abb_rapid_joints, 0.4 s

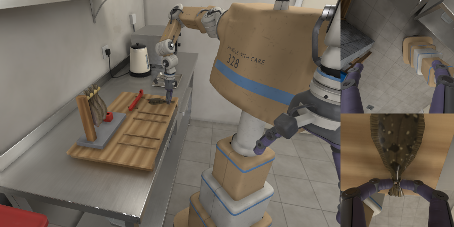R joints 53 93 -97 128 -52 -24 -116, 147 -454 951, 0 0 -100, -60 -80 0, 11, tips 0 -15 130, 0 12 130. L joints -25 137 43 117 -74 40 -119, 321 345 1268, 0 0 -100, 0 -100 0, 126, tips 0 75 146, 0 -74 147. Torso joints 672. Base. Camera 601 453 1531, -38 -75 -54, -89 45 1
T_ROB_R: MoveAbsJ [52.8,92.8,-96.9,128.5,-51.6,-24.2,-115.9], vmax, fine, tool0;
T_ROB_R: g_MoveTo 10.7;
T_ROB_R: Set_thumb [0.0,-15.2,129.9];
T_ROB_R: Set_index [0.0,12.1,130.3];
T_ROB_L: MoveAbsJ [-25.2,137.5,42.6,117.1,-73.8,39.7,-119.1], vmax, fine, tool0;
T_ROB_L: g_MoveTo 126.1;
T_ROB_L: Set_thumb [0.0,74.5,146.0];
T_ROB_L: Set_index [0.0,-74.0,146.6];
Set_torso [672.3];
Set_base [0.0,0.0,0.0];

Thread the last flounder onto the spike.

T_ROB_R: MoveAbsJ [64.1,106.8,-92.0,133.0,-56.7,-7.9,-117.2], vmax, fine, tool0;
T_ROB_R: g_MoveTo 0.0;
T_ROB_R: Set_thumb [0.0,-12.6,128.7];
T_ROB_R: Set_index [0.0,7.5,128.1];
T_ROB_L: MoveAbsJ [-24.9,137.5,42.6,117.1,-73.9,39.9,-119.1], vmax, fine, tool0;
Set_torso [671.2];
